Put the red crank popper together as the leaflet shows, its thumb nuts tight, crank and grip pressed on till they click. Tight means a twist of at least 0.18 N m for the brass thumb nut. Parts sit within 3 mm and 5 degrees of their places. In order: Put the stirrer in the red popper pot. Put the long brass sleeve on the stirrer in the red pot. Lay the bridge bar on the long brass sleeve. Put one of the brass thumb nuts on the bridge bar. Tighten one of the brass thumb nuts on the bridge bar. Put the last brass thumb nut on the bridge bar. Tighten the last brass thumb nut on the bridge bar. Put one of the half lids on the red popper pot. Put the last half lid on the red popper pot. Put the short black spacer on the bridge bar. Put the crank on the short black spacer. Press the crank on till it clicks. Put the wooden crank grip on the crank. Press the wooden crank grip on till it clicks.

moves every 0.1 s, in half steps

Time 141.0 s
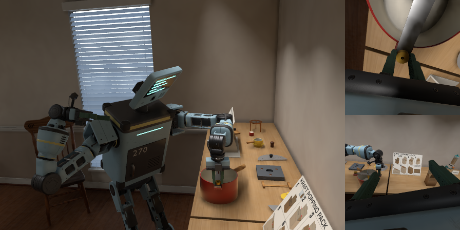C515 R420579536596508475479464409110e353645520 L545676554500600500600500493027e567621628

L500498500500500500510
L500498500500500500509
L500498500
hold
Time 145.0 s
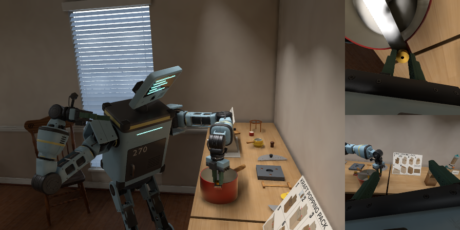C515 R420579536596508475479464409110e353645520 L545676554500600500565500424027e567618628

L500500500500522500500
L500500500500564500500
L500500500500594500500e500496500
L500500500502602499500
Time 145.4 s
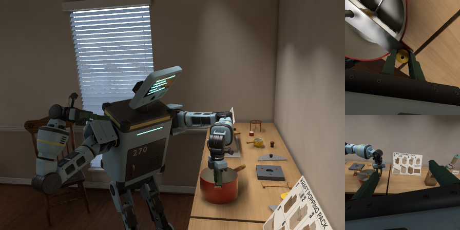C515 R420579536596508475479464409110e353645520 L545676554500600500520500402027e567618629

L500500500502604499500
L500500500503604501500
L500500500503604501500
L500500500502604499500
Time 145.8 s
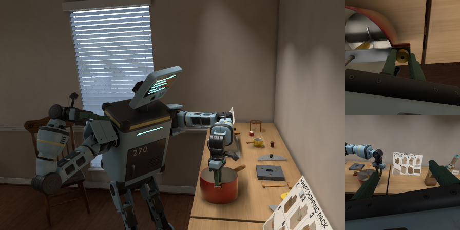C515 R420579536596508475479464409110e353645520 L545676554500600500444500417027e567619628

L500500500500604500500
L500500500502602499500
L500500500502602499500e499496498
L500500500500604500500
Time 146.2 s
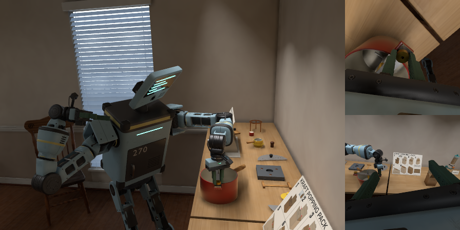C515 R420579536596508475479464409110e353645520 L545676554500600500402500480027e567619628

L500500500500604500500
L500500500502604499500
L500500500502604499500
L500500500500604500500
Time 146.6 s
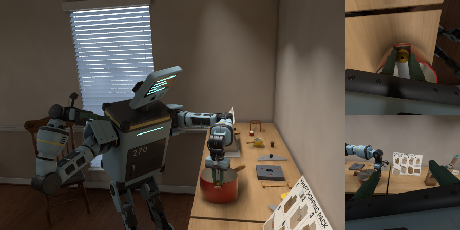C515 R420579536596508475479464409110e353645520 L545676554500600500417500556027e567620628

L501500502500604500500
L501500502502602499500e500496500
L500500500502602499500
L500500500502604499500
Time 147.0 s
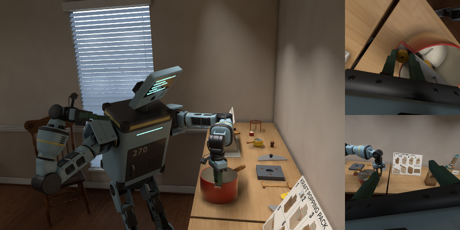C515 R420579536596508475479464409110e353645520 L545676554500600500480500598027e567620628

L500500500503604501500
L500500500503604501500
L500500500502604499500
L500500500502604499500e499496503
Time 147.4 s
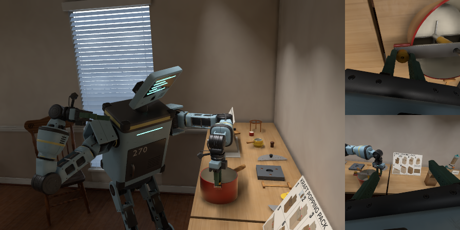C515 R420579536596508475479464409110e353645520 L545676554500600500556500583027e567621628

L500500500502602499500
L500500500502602499500
L500500500502604499500
L500500500502604499500
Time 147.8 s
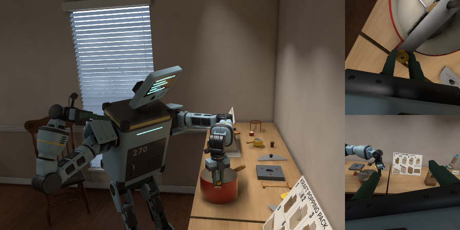C515 R420579536596508475479464409110e353645520 L545676554500600500598501519027e567621629

L500500500502580499500
L500500500502538499500
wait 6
L500502500
hold
hold
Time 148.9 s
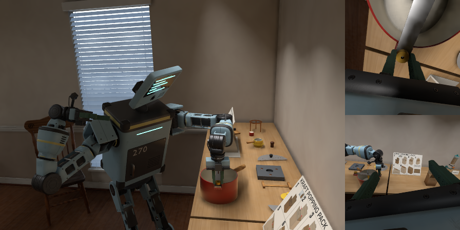C515 R420579536596508475479464409110e353645520 L545676554500600501600500493027e567621628

L500502500499500498510
hold
hold
hold
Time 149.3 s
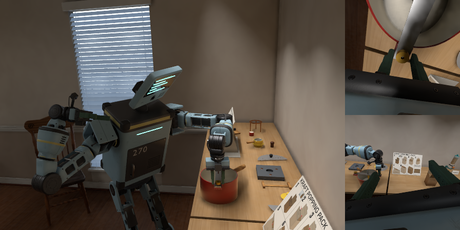C515 R420579536596508475479464409110e353645520 L545676554500600500600500493037e567621628

L500498500500476500500
L500498500498436501500
L500500500498408501500e501494502
L500502500500398500500
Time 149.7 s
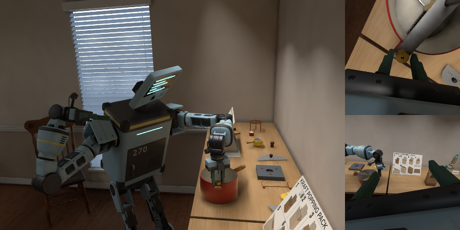C515 R420579536596508475479464409110e353645520 L545676554500600500594500534037e567621628

L500500500500396500500
L500498500498396501500
L500498500498396501500
L500500500500396500500
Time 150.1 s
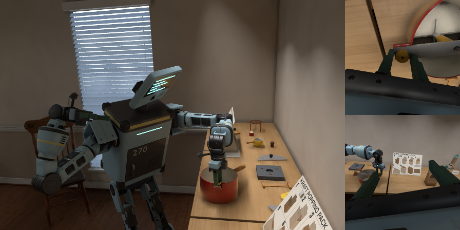C515 R420579536596508475479464409110e353645520 L545676554500600500542500591037e567621628

L500500500500398500500e500494500
L500500500499398498500
L500500500499396498500
L500500500498396501500
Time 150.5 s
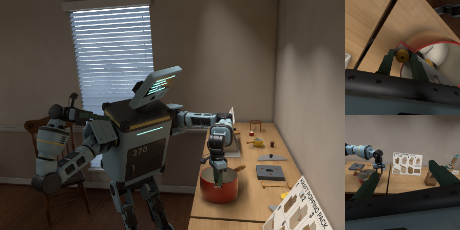C515 R420579536596508475479464409110e353645520 L545676554500600500466500594037e567620628

L500500500498396501500
L500500500500398500500
L500500500500398500500e500492500
L500500500497396499500
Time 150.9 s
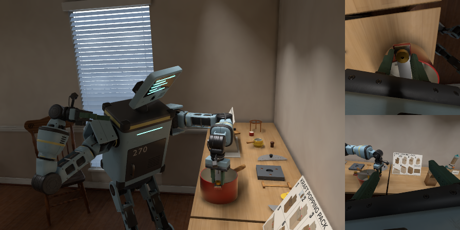C515 R420579536596508475479464409110e353645520 L545676554500600500409499542037e567619628

L500500500497396499500
L500500500500398500500
L500500500500398500500
L500500500500396500500
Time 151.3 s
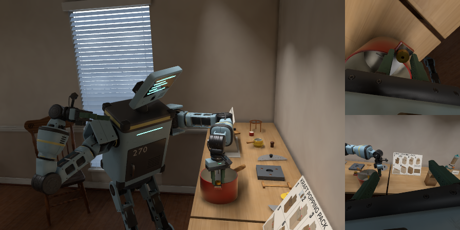C515 R420579536596508475479464409110e353645520 L545676554500600500406500466037e567619628

L500500500498396501500
L500500500497396499500e500492500
L500500500499398498500
L500500500500398500500
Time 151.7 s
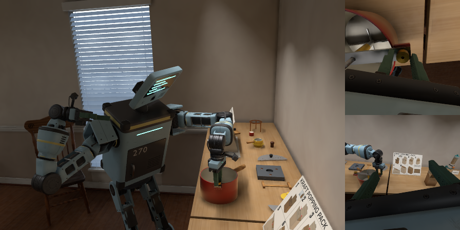C515 R420579536596508475479464409110e353645520 L545676554500600500458500409037e567618628

L500500500500396500500
L500500500498396501500
L500500500498398501500
L500500500500398500500
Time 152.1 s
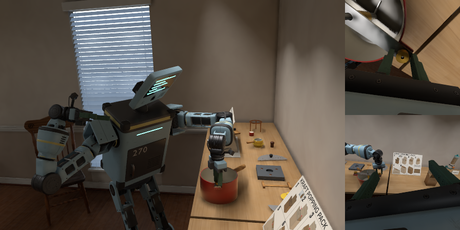C515 R420579536596508475479464409110e353645520 L545676554500600500534500406037e567618629

L500500500500420500500
L500500500500462500500e499492503
hold
hold
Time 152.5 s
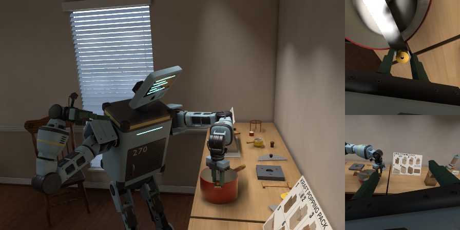C515 R420579536596508475479464409110e353645520 L546676554500600500566500425037e567617628

L500502500500500500480
hold
L500500500
hold
